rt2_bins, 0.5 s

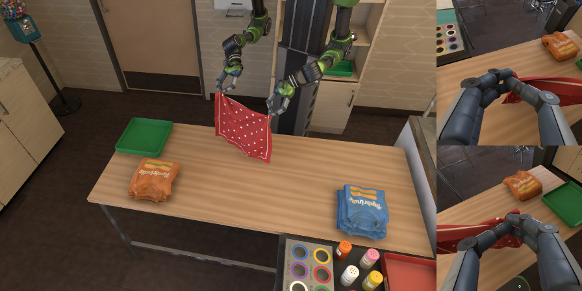R 451 -121 350, 79 -1 -62, -1 -100 0, 0, tips 0 -4 141, 12 4 144, -12 6 145. L 455 157 349, 79 -1 -62, -1 -100 0, 0, tips 0 0 139, 12 -3 144, -12 0 143. Base. Camera 1322 619 1190, -50 -46 -73, -63 78 -6

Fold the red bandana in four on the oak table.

0 162 136 102 127 145 128 255 128 128 128 128 128 128 128 128 128 162 136 102 128 146 128 255 128 128 128 128 128 128 128 128 128 128 128 128
